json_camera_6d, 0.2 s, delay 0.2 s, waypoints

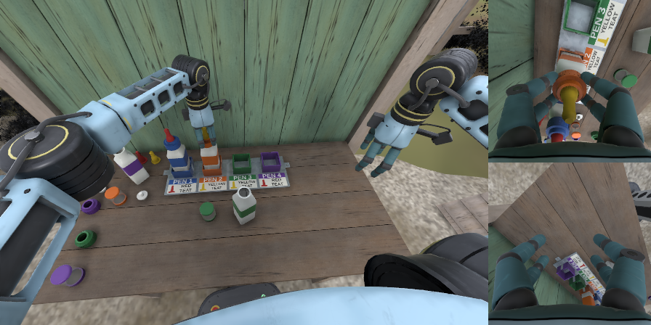R 328 -11 481, -1 61 79, -49 69 -53, 67, tips 19 -42 131, 19 42 131, -19 42 131, -19 -42 131. L -125 -79 612, 0 61 79, 29 76 -59, 30, tips 19 23 130, 19 -24 131, -19 -24 130, -19 24 130. Base. Camera 613, 0 -61 -79
{"right": {"position": [0.328, -0.011, 0.481], "rotation": [0.870, 0.392, -0.298, -0.493, 0.686, -0.535], "gripper": 0.067, "thumb": [0.019, -0.042, 0.131], "index": [0.019, 0.042, 0.131], "middle": [-0.019, 0.042, 0.131], "ring": [-0.019, -0.042, 0.131]}, "left": {"position": [-0.125, -0.079, 0.612], "rotation": [0.957, -0.230, 0.175, 0.289, 0.756, -0.586], "gripper": 0.030, "thumb": [0.019, 0.023, 0.130], "index": [0.019, -0.024, 0.131], "middle": [-0.019, -0.024, 0.130], "ring": [-0.019, 0.024, 0.130]}, "base": [0.000, 0.000, 0.000]}

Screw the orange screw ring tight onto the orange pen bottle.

{"right": {"position": [0.327, -0.011, 0.481], "rotation": [0.870, 0.392, -0.298, -0.493, 0.687, -0.534], "gripper": 0.068, "thumb": [0.019, -0.042, 0.131], "index": [0.019, 0.042, 0.131], "middle": [-0.019, 0.042, 0.131], "ring": [-0.019, -0.042, 0.131]}, "left": {"position": [-0.125, -0.079, 0.611], "rotation": [0.948, -0.253, 0.196, 0.319, 0.748, -0.582], "gripper": 0.038, "thumb": [0.019, 0.027, 0.130], "index": [0.019, -0.029, 0.131], "middle": [-0.019, -0.029, 0.131], "ring": [-0.019, 0.028, 0.131]}, "base": [0.000, 0.000, 0.000]}
